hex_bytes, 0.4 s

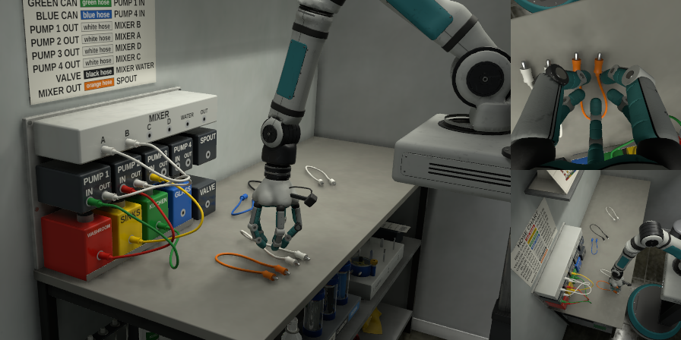R 57 552 1262, -4 99 -11, -100 -3 9, 33, tips 0 -25 147, 23 -8 146, 15 20 146, -14 19 146, -23 -8 146. Base. Camera 641, 1 29 96, 100 -3 0

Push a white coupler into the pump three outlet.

47B598881A1B96831ECA6800800800800800800800800800800800800800800800800800800
